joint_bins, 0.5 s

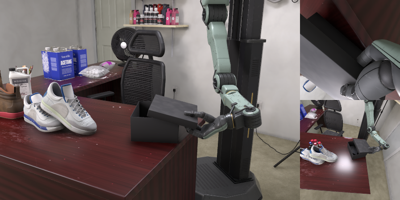R joints -78 30 56 -75 -104 -87, 425 427 101, 84 -37 40, 33 -25 -91, 0, tips 21 43 149, 30 62 150, 6 61 148, -15 58 145. Torso joints 550. Camera 903 1470 513, -28 -92 -28, -96 29 0

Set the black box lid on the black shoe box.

128 127 136 138 128 124 4 128 108 135 131 142 134 128 131 129 128 131 129 128
